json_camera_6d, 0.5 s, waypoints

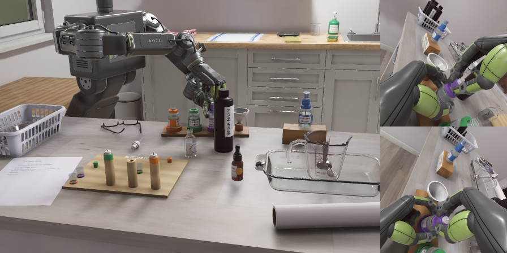R 80 -74 1474, 3 95 32, 87 14 -47, 12, tips 16 33 123, 23 57 124, 6 64 125, -10 40 63, -21 39 57. L 82 -38 1486, -16 55 -82, -98 -3 18, 32, tips 15 -23 124, 25 -70 126, 6 -71 125, -10 -42 56, -22 -41 51. Base. Camera 512, -3 -95 -32
{"right": {"position": [0.080, -0.074, 1.474], "rotation": [0.488, -0.296, 0.821, 0.872, 0.136, -0.469], "gripper": 0.012, "thumb": [0.016, 0.033, 0.123], "index": [0.023, 0.057, 0.124], "middle": [0.006, 0.064, 0.125], "ring": [-0.010, 0.040, 0.063], "little": [-0.021, 0.039, 0.057]}, "left": {"position": [0.082, -0.038, 1.486], "rotation": [-0.079, -0.832, -0.549, -0.983, -0.025, 0.180], "gripper": 0.032, "thumb": [0.015, -0.023, 0.124], "index": [0.025, -0.070, 0.126], "middle": [0.006, -0.071, 0.125], "ring": [-0.010, -0.042, 0.056], "little": [-0.022, -0.041, 0.051]}, "base": [0.000, 0.000, 0.000]}

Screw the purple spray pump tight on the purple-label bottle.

{"right": {"position": [0.082, -0.074, 1.473], "rotation": [1.000, -0.015, -0.026, -0.020, 0.323, -0.946], "gripper": 0.000, "thumb": [0.016, 0.049, 0.118], "index": [0.022, 0.049, 0.122], "middle": [0.006, 0.051, 0.120], "ring": [-0.010, 0.041, 0.058], "little": [-0.021, 0.039, 0.053]}, "left": {"position": [0.083, -0.038, 1.488], "rotation": [-0.077, -0.832, -0.550, -0.984, -0.026, 0.177], "gripper": 0.018, "thumb": [0.017, -0.046, 0.118], "index": [0.023, -0.057, 0.122], "middle": [0.005, -0.060, 0.121], "ring": [-0.010, -0.042, 0.056], "little": [-0.021, -0.041, 0.051]}, "base": [0.000, 0.000, 0.000]}
